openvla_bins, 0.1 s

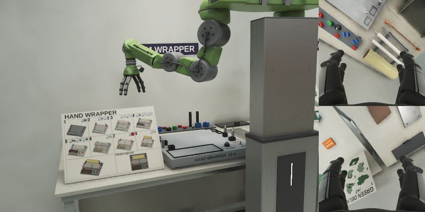R 787 -165 1782, 5 99 15, -95 0 30, 126, tips 18 -74 147, 18 74 147, -18 74 147, -18 -74 147. L -152 -82 1510, 4 99 15, -63 15 -76, 126, tips 18 74 147, 18 -74 147, -18 -74 147, -18 74 147. Base. Camera 462, -4 -99 -15

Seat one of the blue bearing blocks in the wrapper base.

128 128 128 128 128 128 255 128 128 128 128 128 128 128 128 128 128 128 128 131 134 133 127 122 130 238 128 123 128 128 133 128 128 133 128 128 123 128 128 128 128
